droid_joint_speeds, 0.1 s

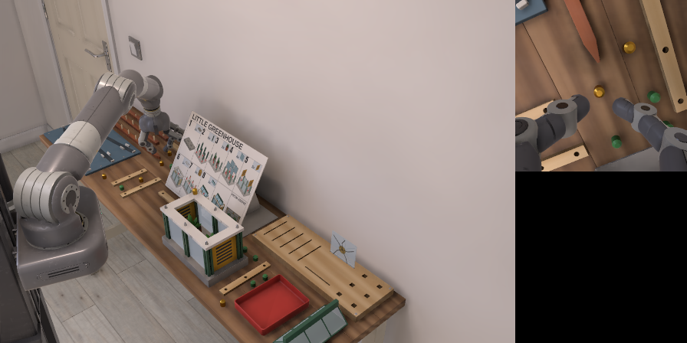R joints -54 73 19 49 -36 59 60, 422 696 901, 5 16 -99, 99 -10 3, 24, tips 0 -24 176, 30 123 159, 0 22 178, -30 125 157. Torso joints 876. Camera 189 -1141 2026, 27 78 -57, 94 -34 -2

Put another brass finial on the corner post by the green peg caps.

[-0.02, 0.10, -0.02, -0.07, 0.01, -0.04, 0.01, 0.85, 0.000, 0.000, 0.000, 0.000, 0.000, 0.000, 0.000, 0.000, 0.000, 0.000, 0.000, 0.000, 0.000]
